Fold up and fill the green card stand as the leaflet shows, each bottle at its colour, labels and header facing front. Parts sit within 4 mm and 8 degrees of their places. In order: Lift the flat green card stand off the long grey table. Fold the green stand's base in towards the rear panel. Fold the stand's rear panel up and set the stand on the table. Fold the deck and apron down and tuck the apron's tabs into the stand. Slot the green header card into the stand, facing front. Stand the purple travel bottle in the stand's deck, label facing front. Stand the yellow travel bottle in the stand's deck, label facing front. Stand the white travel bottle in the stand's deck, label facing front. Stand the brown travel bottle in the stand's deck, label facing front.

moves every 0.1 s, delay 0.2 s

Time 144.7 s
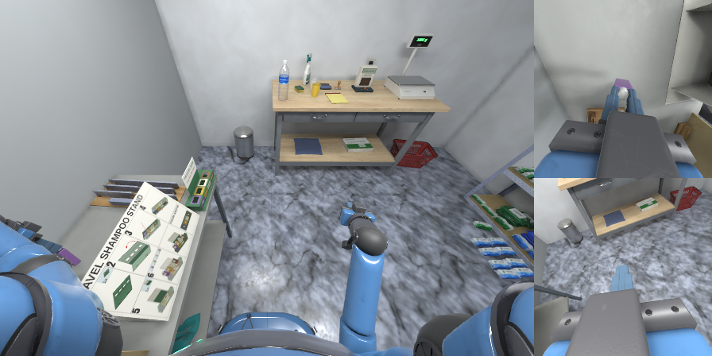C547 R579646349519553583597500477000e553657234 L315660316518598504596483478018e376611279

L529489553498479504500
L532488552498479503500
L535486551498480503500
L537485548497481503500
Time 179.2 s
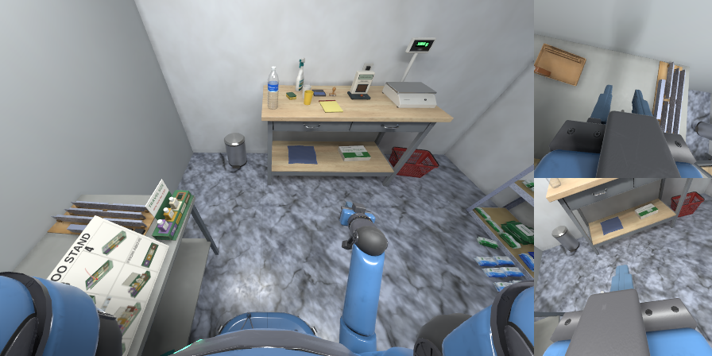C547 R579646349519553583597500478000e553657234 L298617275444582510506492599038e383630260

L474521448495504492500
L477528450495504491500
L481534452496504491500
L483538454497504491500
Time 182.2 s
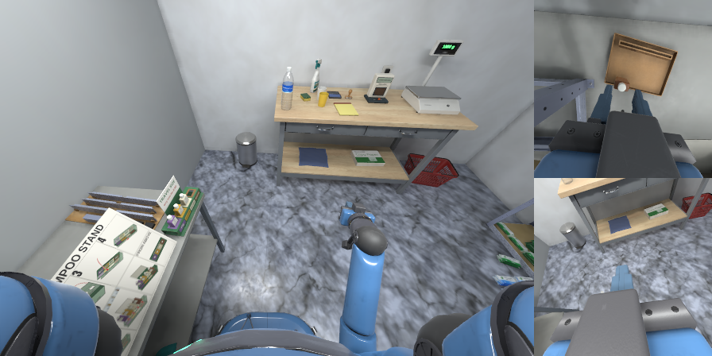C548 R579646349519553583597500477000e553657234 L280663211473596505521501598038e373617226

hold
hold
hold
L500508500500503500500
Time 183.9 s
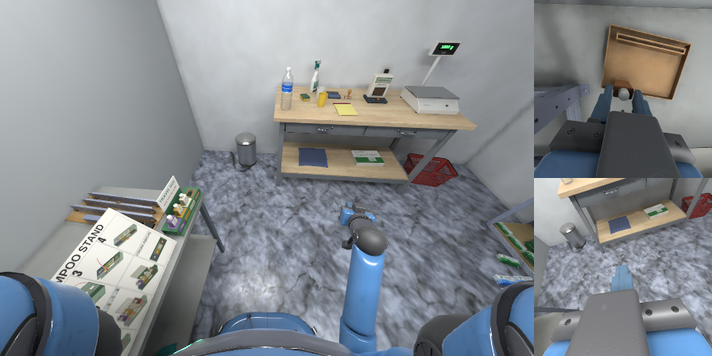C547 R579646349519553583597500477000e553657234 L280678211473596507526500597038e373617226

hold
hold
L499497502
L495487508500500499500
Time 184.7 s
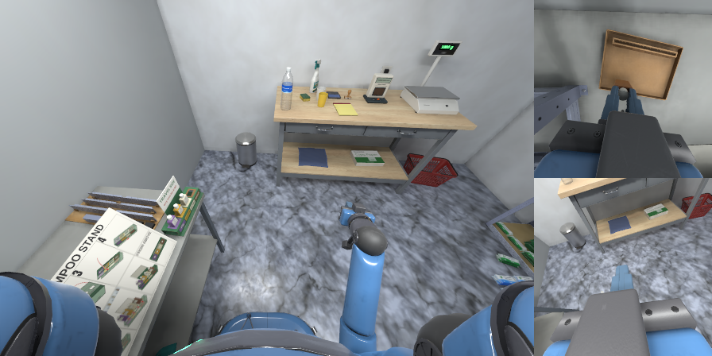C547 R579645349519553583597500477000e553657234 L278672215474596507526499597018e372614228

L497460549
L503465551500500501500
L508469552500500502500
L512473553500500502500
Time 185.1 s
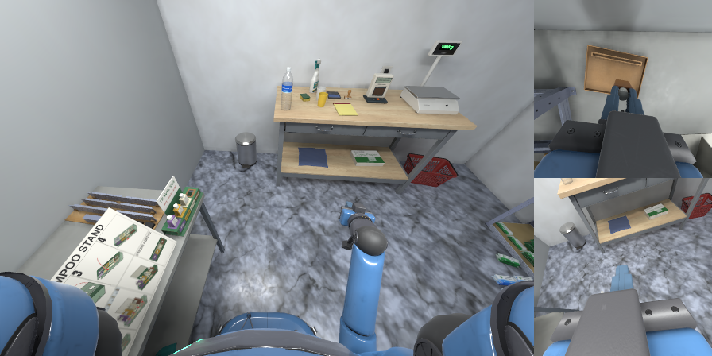C547 R579646349519553583597500477000e553657234 L275655233476597507527499596018e368611237

L515475555500500502500
L518478556501500502500
L520482556501500502500
L522484555501500503500
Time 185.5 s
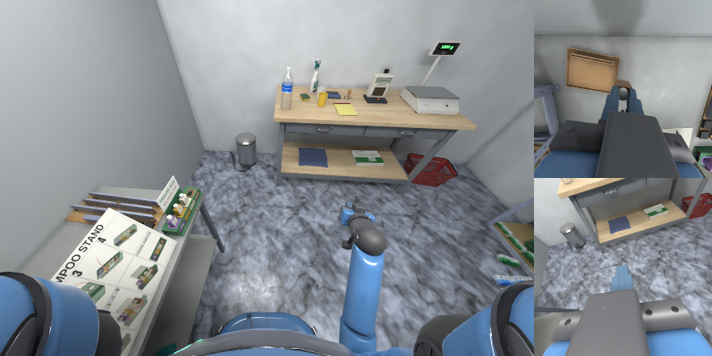C547 R579646349519553583597500477000e553657234 L280642257472596507526501596018e370615249

L524486555501500503500
L525488556502500503500
L526489556502500502500
L527490555502500502500
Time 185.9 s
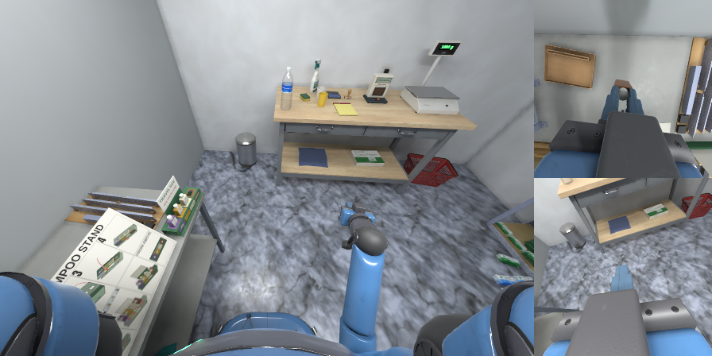C547 R579646349519553583597500477000e553657234 L290635282468594508526501597018e375620261

L528492554502500503500
L529494555503500503500
L530495554503500503500
L532497554504500502500
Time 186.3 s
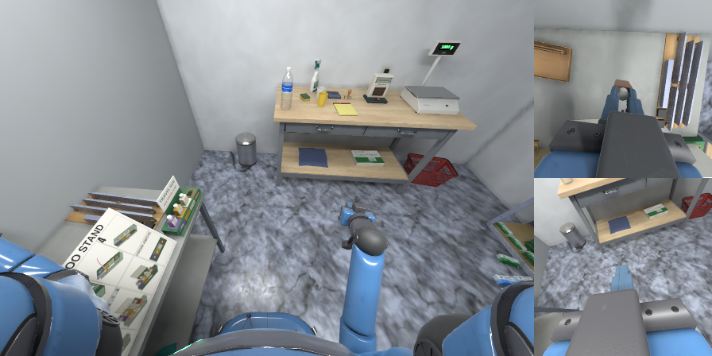C547 R579646349519553583597500477000e553657234 L302631306464593511526499597018e382623274

L532498553504500502500
L533499553504500502500
L534500552504499501500
L535502551504499501500
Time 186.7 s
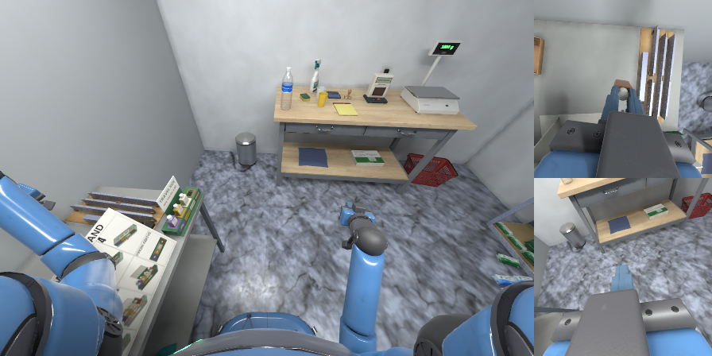C547 R579646349519553583597500477000e553657234 L315629330460591515526495597018e390625285

L536503551504500501500
L537504550505500500500
L537506549504499499500
L538507549504499499500
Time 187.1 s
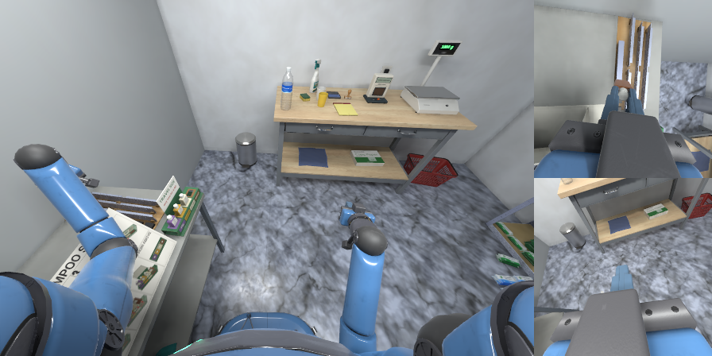C547 R579646349519553583597500477000e553657234 L331630353458589520525490596018e399626295

L540508548503499499500
L541510545503499498500
L543512544502499497500
L544515542501499497500
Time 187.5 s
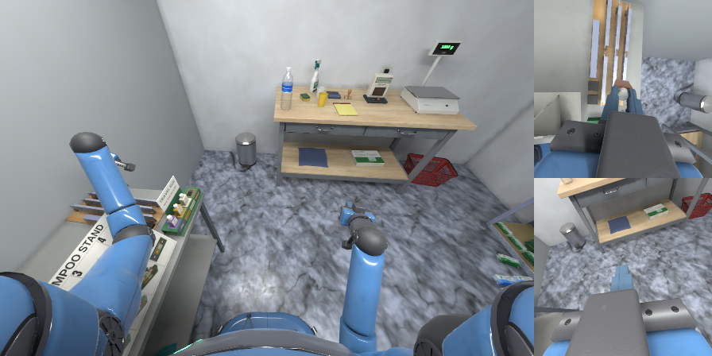C547 R579646349519553583597500477000e553657234 L348634375459588524523484596018e409624304

L545516539500499497500
L546520535498499496500
L548523532496499495500
L550527525494499494500
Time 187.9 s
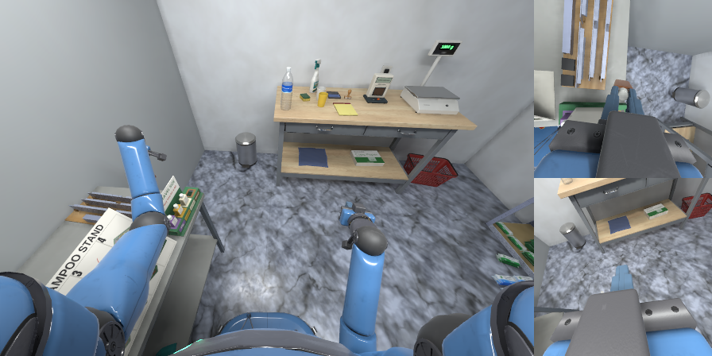C547 R579646349519553583597500477000e553657234 L367640394463590524520482596018e418620312

L549529516492499494500
L541531504491498495500
L530531493492497497500
L517528484494498498500
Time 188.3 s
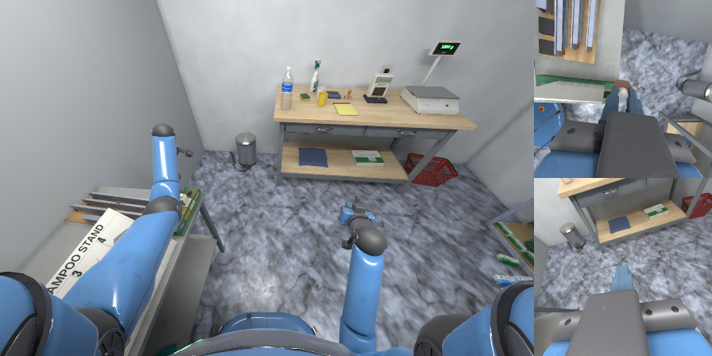C547 R579646349519553583597500477000e553657234 L389652405470594515517490598018e427613321

L506522480496498499500
L501512487498498499500
L500503495
hold
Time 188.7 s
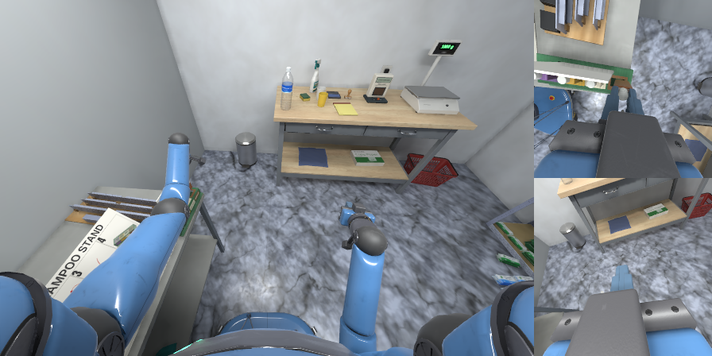C547 R579646349519553583597500477000e553657234 L398665400472596504513499599018e431616319

L500500500
hold
hold
hold
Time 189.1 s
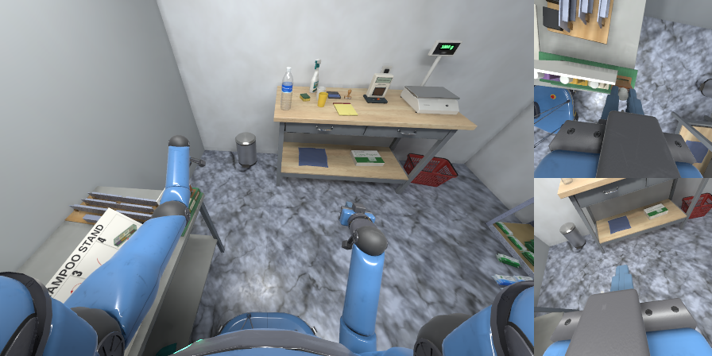C547 R579646349519553583597500477000e553657234 L398666399473596503512500599018e431617319

L501503500500501500500
L501507501499502501500
L501509501
L501509500500500500500
L501512500
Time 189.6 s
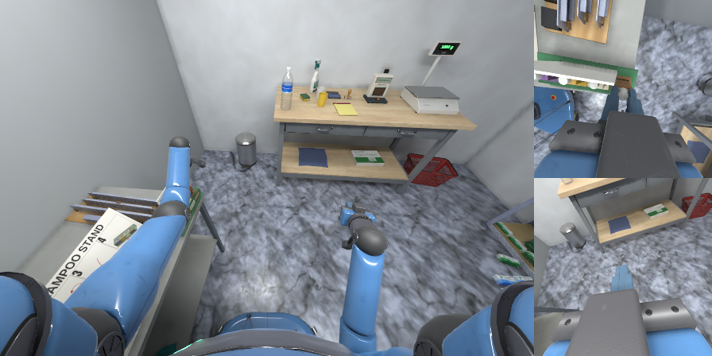C547 R579646349519553583597500477000e553657234 L398668399472596503514501599018e431617319

L500515500
L501517500
L501518500
L501511500
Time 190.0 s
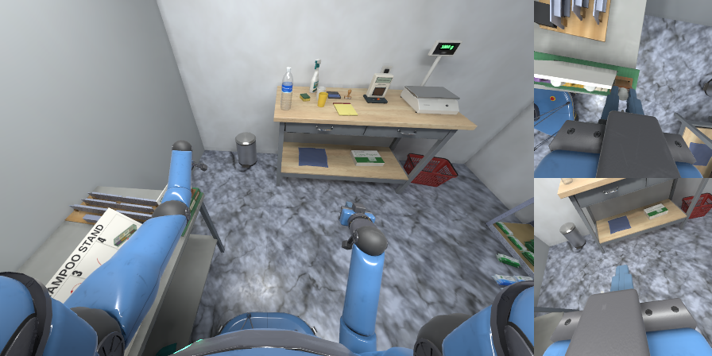C547 R579646349519553583597500477000e553657234 L398673399472596503514501599018e431617319

hold
hold
L500500499500500500514
hold
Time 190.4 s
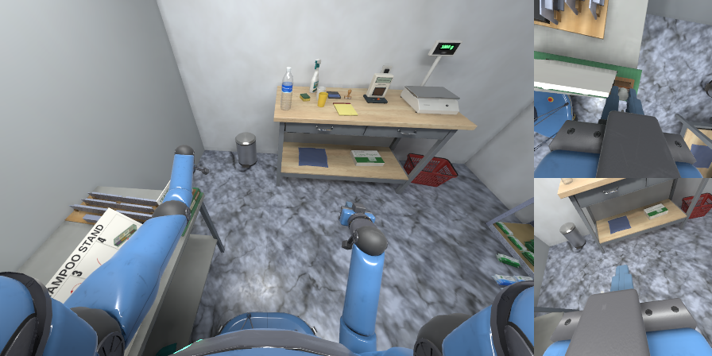C547 R579646349519553583597500477000e553657234 L398678399472596503514501599018e431617319

L500500500
hold
hold
hold
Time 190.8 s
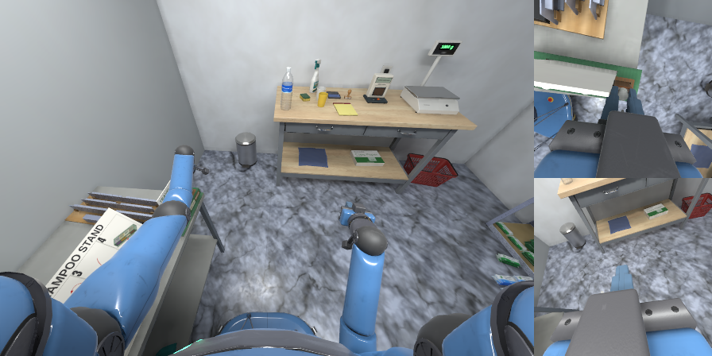C547 R579646349519553583597500477000e553657234 L398678399472596503514501599026e431617319

L500497500
L502486499
L505475498500500500540
L514470494500500500540
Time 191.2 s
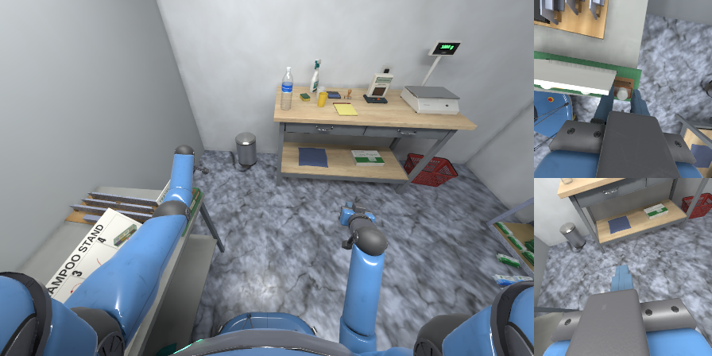C547 R579646349519553583597500477000e553657234 L398677399472596503514501599032e431617319

L522471489500500500540
L528471485500500500540
L531471485500500500527
L527475487
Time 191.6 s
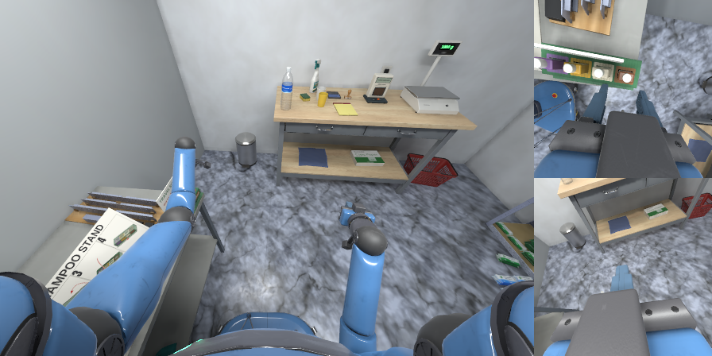C547 R579646349519553583597500477000e553657234 L406664396472596504514500599060e434621316

L520482490
L510490494
L503497498
hold
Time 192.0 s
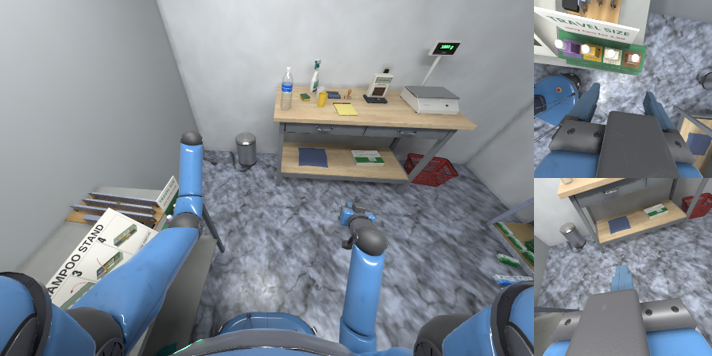C547 R579646349519553583597500477000e553657234 L416655391472596504514500599079e440626314

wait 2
R500500500500500500540
R500500500500500500540
R500499500500500500540
R500499500500500500540
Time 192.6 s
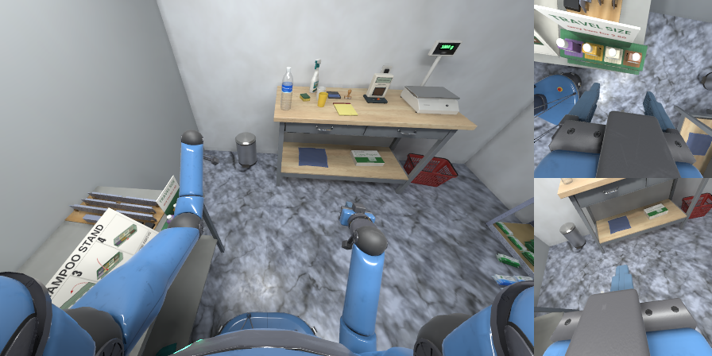C547 R579646349519553583597500477000e553657234 L416654390472596503514500599079e440626314

R500500499500500500540
R500500499500500500540
R500500500500500500540
R500499500500500500531
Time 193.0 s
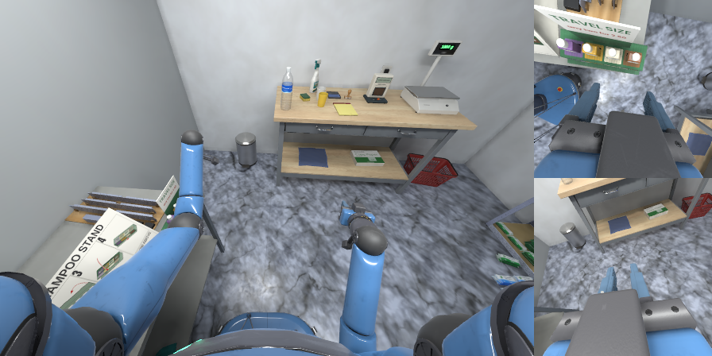C547 R579646349519553583597500477034e553657234 L416655390472596503514500599079e440626314

hold
hold
R500500500
hold
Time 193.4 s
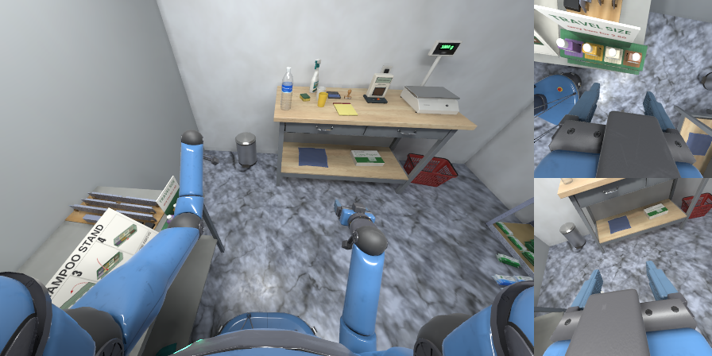C547 R579645349519553583597500477080e553657234 L416654390472596503514500599079e440626314

hold
hold
hold
hold
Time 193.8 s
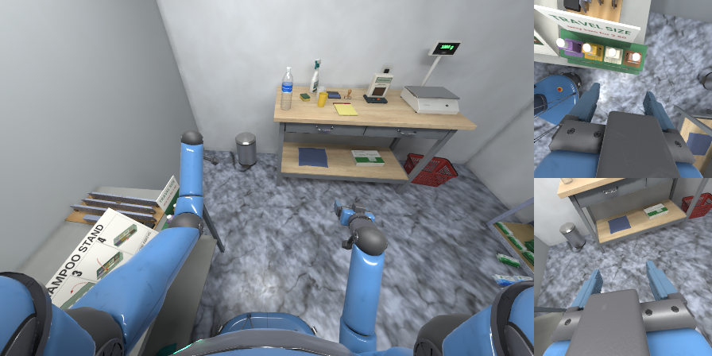C547 R579646349519553583597500477080e553657234 L416654390472596503514500599079e440626314

hold
hold
hold
hold
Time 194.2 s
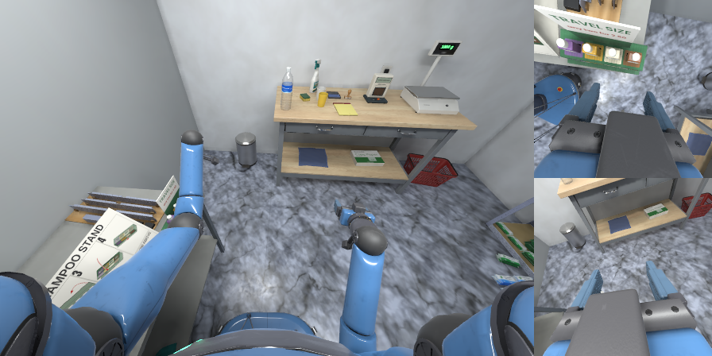C547 R579646349519553583597500477080e553657234 L416654390472596503514500599079e440626314

done
